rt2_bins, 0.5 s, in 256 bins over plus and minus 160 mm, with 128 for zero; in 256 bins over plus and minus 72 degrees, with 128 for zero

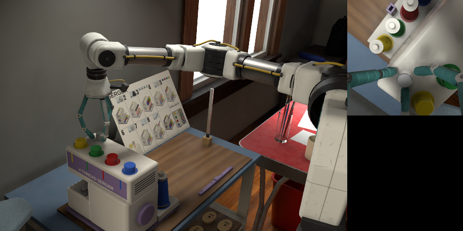R 693 -104 1057, 1 -1 -100, 6 100 -1, 34, tips 0 -23 199, 20 12 199, -20 11 200. Base. Camera 67 786 1668, 35 -83 -44, -91 -41 4

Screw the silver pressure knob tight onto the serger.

0 128 127 128 128 129 228 206 128 128 128 128 128 128 128 128 128 128 128 128
